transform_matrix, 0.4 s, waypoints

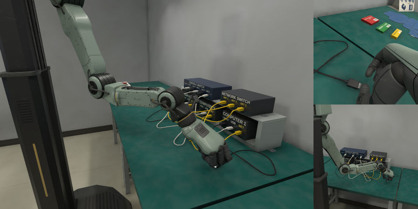R 527 -471 839, 31 15 -94, 34 -94 -4, 9, tips 22 36 129, 23 76 131, 8 53 89, -13 48 80. Base. Camera 181 -923 1211, 28 91 -30, 95 -30 -2
matrix: 0.887 0.342 0.310 0.527 0.310 -0.939 0.150 -0.471 0.342 -0.038 -0.939 0.839; gripper: 0.009; thumb: 0.022 0.036 0.129; index: 0.023 0.076 0.131; middle: 0.008 0.053 0.089; ring: -0.013 0.048 0.080
base: 0.000 0.000 0.000

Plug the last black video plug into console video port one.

matrix: 0.888 0.338 0.312 0.527 0.308 -0.940 0.145 -0.472 0.342 -0.032 -0.939 0.835; middle: 0.007 0.052 0.090
